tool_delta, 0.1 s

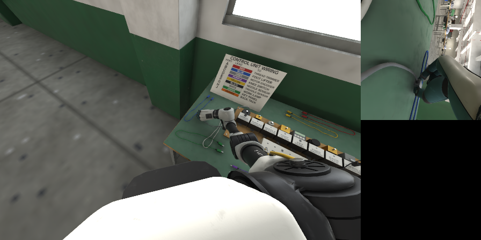R 145 750 522, -28 65 70, -93 -1 -37, 2, tips 15 35 124, 15 61 126, 6 44 73, -10 40 65, -21 39 59. Base. Head -12 57. Camera 762, 0 84 54, 100 0 0

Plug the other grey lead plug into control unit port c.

R502499501500501500498t502522491i504476490m500500497r500500497l501500498 B500500500
